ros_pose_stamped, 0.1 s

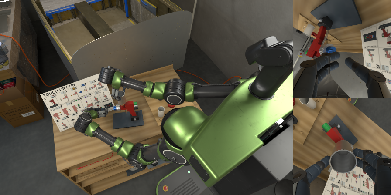R 604 225 1188, 0 -1 -100, -49 87 -1, 45, tips 0 -31 145, 12 31 146, -12 32 146. L 633 345 1075, 27 -80 -54, 86 45 -25, 11, tips 0 15 146, 12 -13 146, -12 -13 147. Base. Camera -84 457 2066, 52 -32 -79, -53 -85 -1
right_pose: {position: {x: 0.6039, y: 0.2250, z: 1.1879}, orientation: {x: 0.254, y: -0.967, z: 0.005, w: 0.004}}
right_gripper: {position: 0.0448}
right_thumb: {thumb_x: 0.0000, thumb_y: -0.0307, thumb_z: 0.1447}
right_index: {index_x: 0.0115, index_y: 0.0309, index_z: 0.1460}
right_middle: {middle_x: -0.0115, middle_y: 0.0316, middle_z: 0.1464}
left_pose: {position: {x: 0.6333, y: 0.3447, z: 1.0750}, orientation: {x: 0.401, y: 0.781, z: -0.335, w: 0.343}}
left_gripper: {position: 0.0108}
left_thumb: {thumb_x: 0.0000, thumb_y: 0.0146, thumb_z: 0.1456}
left_index: {index_x: 0.0115, index_y: -0.0133, index_z: 0.1464}
left_middle: {middle_x: -0.0115, middle_y: -0.0134, middle_z: 0.1468}
base: {forward: 0.0000, left: 0.0000, turn_left: 0.000}

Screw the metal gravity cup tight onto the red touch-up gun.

right_pose: {position: {x: 0.6054, y: 0.2243, z: 1.1879}, orientation: {x: 0.256, y: -0.967, z: 0.005, w: 0.004}}
right_gripper: {position: 0.0302}
right_thumb: {thumb_x: 0.0000, thumb_y: -0.0247, thumb_z: 0.1437}
right_index: {index_x: 0.0115, index_y: 0.0259, index_z: 0.1450}
right_middle: {middle_x: -0.0115, middle_y: 0.0256, middle_z: 0.1454}
left_pose: {position: {x: 0.6332, y: 0.3444, z: 1.0751}, orientation: {x: 0.401, y: 0.781, z: -0.334, w: 0.343}}
left_gripper: {position: 0.0112}
left_thumb: {thumb_x: 0.0000, thumb_y: 0.0146, thumb_z: 0.1455}
left_index: {index_x: 0.0115, index_y: -0.0139, index_z: 0.1464}
left_middle: {middle_x: -0.0115, middle_y: -0.0133, middle_z: 0.1469}
base: {forward: 0.0001, left: 0.0001, turn_left: 0.000}
